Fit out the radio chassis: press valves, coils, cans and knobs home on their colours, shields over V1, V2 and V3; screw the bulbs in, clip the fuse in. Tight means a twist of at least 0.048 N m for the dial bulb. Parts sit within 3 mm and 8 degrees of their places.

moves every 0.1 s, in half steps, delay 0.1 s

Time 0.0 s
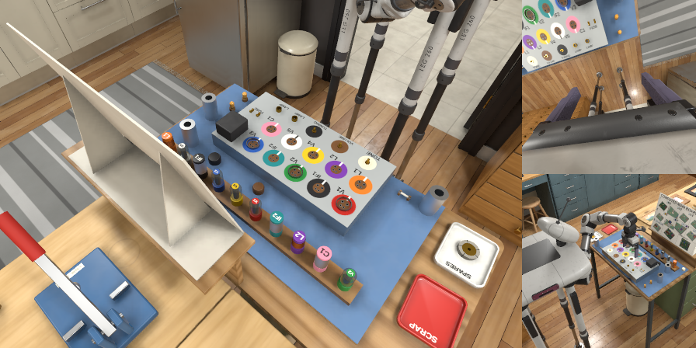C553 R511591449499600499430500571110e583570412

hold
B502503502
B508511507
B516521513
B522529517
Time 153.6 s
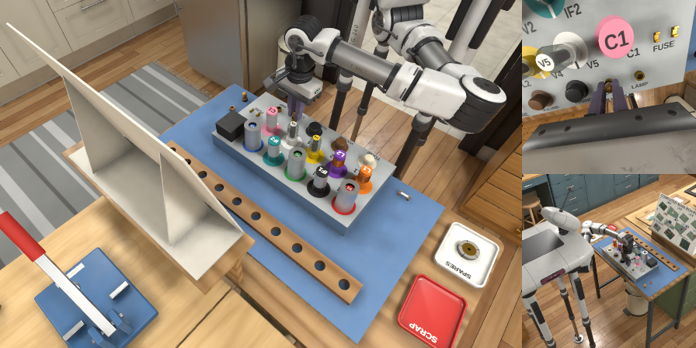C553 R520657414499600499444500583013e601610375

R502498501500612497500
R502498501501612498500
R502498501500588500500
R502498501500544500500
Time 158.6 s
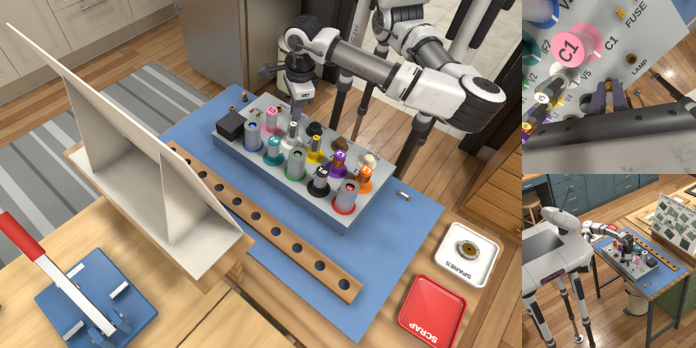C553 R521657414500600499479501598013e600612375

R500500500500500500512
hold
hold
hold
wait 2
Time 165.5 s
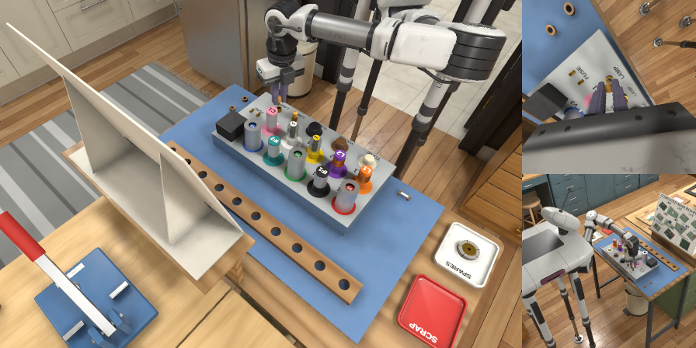C553 R510653423499600500589501545013e589586380

hold
hold
R500508500
R499516502
R499518502
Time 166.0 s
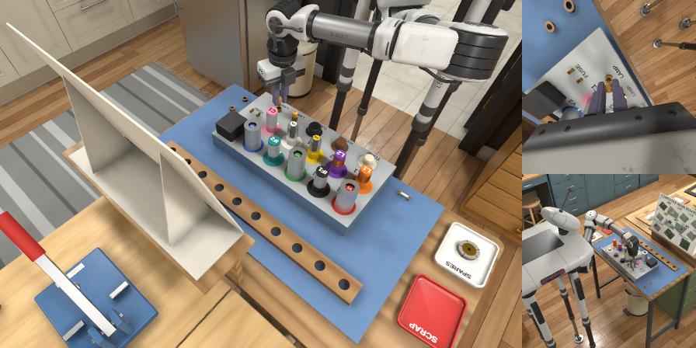C553 R510653423499600500589501545013e588586380

R498514499
hold
R500502500
hold
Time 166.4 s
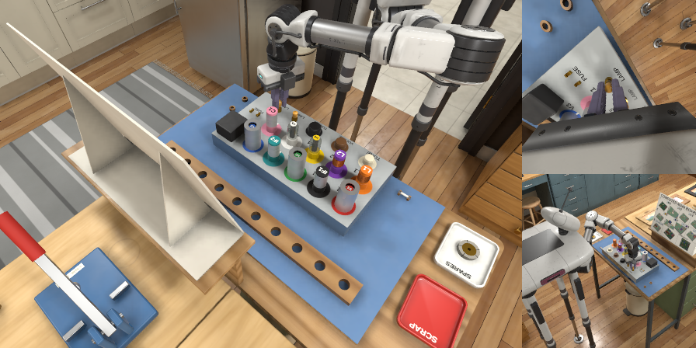C553 R510656423499600500589501545013e588587379

hold
R500502500
R500506500498504499500
R500504500498528499500
R500502500500556500500
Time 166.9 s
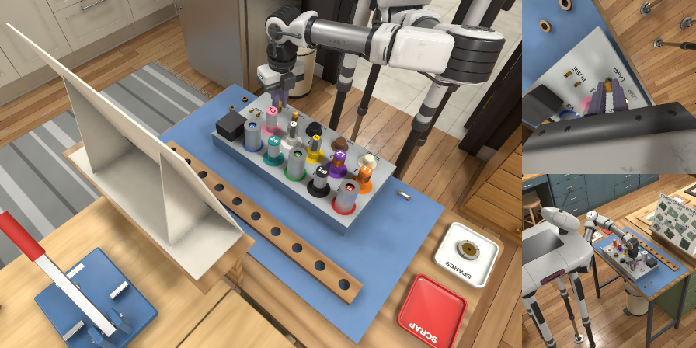C553 R510657423499600499591501542013e587588379

R500502500502582501500
R500502500500600500500e494540488
R500502500500608500500
R500502500500610500500
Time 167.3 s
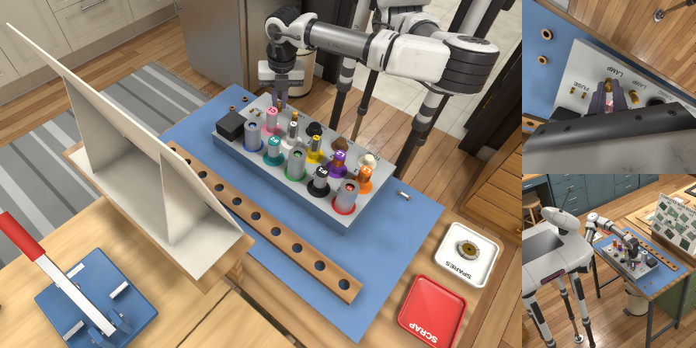C553 R510657423500600499598500482013e586595377

R500502500500610500500
R502502501500610500500
R502502501501610498500
R502502501501610498500
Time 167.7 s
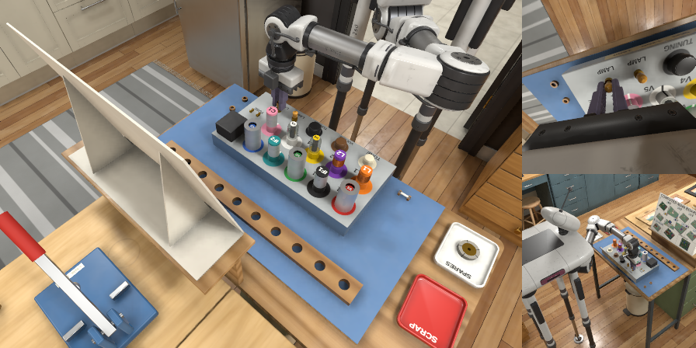C553 R510657423499600499555500417013e586601375

R502502501501610498500e495538494
R502502501501610498500
R502502501501610498500
R502502501501610498500
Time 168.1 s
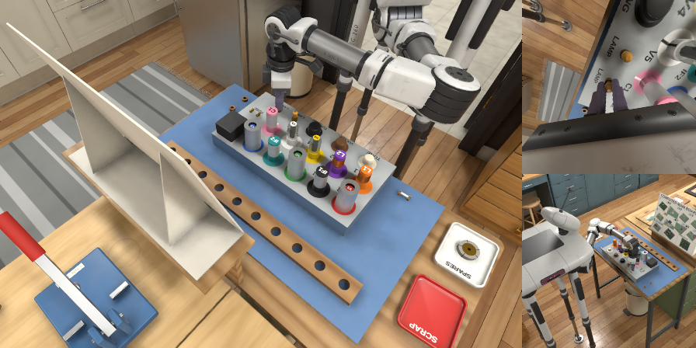C553 R510657423499600499479499402013e584608374

R502502501501610498500
R502502501501610498500
R502502501501610498500e501504498
R502502501501608498500e506488499
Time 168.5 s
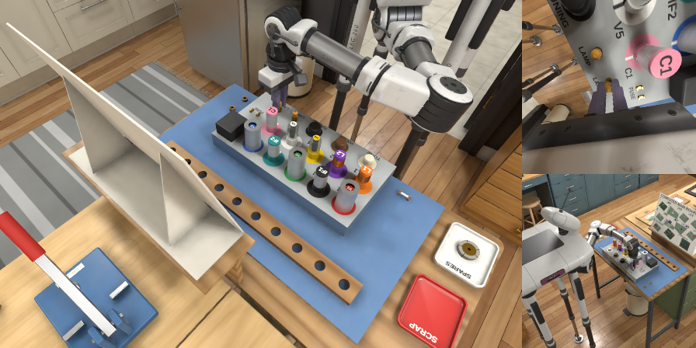C553 R510657423499600499421499439013e584611374

R502502501501608498500
R502502501501610498500
R502500501501610498500e500498500
R502500501500610500500e504486501
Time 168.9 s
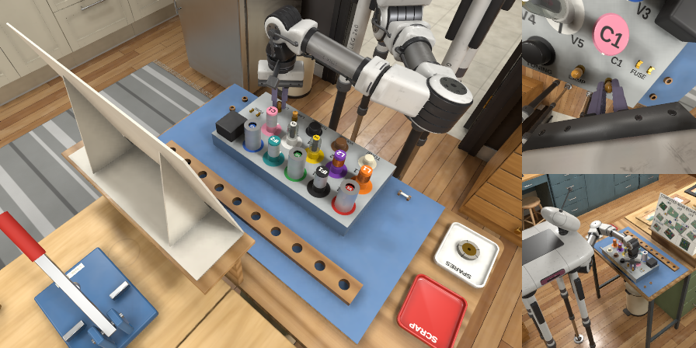C553 R510657423499600499403499524013e584611374

R502500501500610500500
R500500500501610498500
R500500500500610497500e497510498
R500500500500610500500e500482503
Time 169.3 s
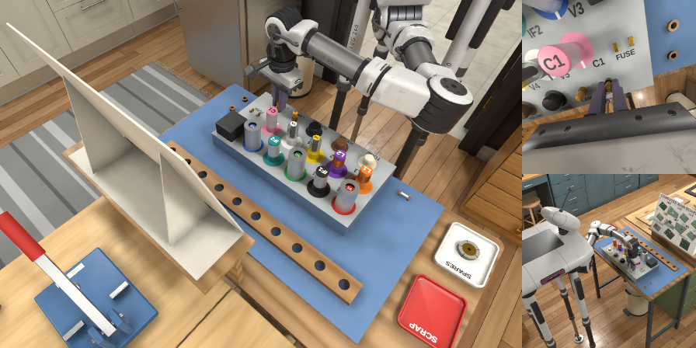C553 R510657423499600500450500586013e584612374

R500500500500608500500
R500500500500602500500
R500500500500566500500
hold
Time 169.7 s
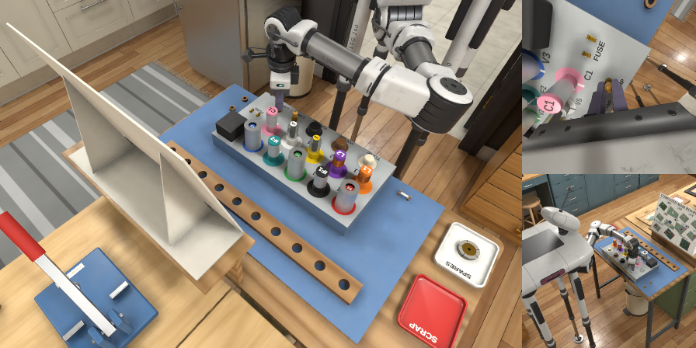C553 R510657423499600500515500599013e584612374

hold
hold
R500500500500500500510
R500500500500500500509
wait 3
